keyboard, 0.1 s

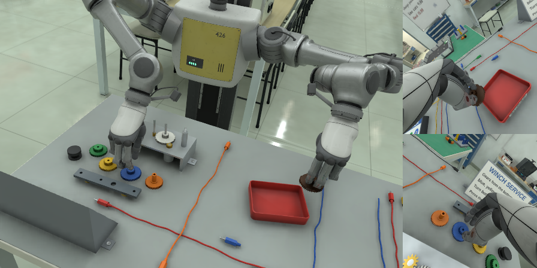R -118 596 639, 0 100 1, -36 1 -93, 22, tips 15 31 135, 26 69 135, 7 70 136, -11 43 71. L 320 520 547, 0 100 0, 36 0 93, 9, tips 16 -36 134, 26 -63 136, 7 -61 135, -11 -46 63. Camera 648, 7 61 79, 99 -11 0

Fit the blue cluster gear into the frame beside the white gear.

R> d1 f7 k1 L> x9
